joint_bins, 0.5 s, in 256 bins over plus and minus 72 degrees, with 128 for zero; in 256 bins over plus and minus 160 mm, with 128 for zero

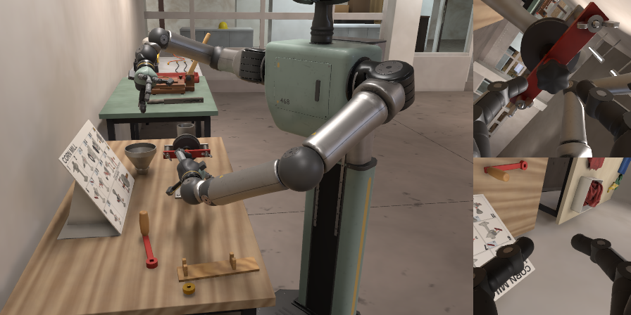R joints 101 116 -82 116 -65 46 37, 383 -438 379, 49 68 -54, 4 60 80, 35, tips 0 -27 145, 23 100 131, 0 26 147, -23 101 131. L joints 67 1 -112 78 10 43 -79, 314 -309 199, -55 -83 2, 49 -31 81, 46, tips 0 33 145, 23 -100 132, 0 -31 146, -23 -103 129. Torso joints 716. Base. Camera 1074 724 696, -64 -68 -36, -73 69 1

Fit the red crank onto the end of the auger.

140 123 86 145 165 100 191 106 128 126 128 128 128 128 128 130 128 128 128 128 133 150 128 144 127 129 132 93 128 128 128 128 129 128 128 128 128 128 128 128 128 128 128 128
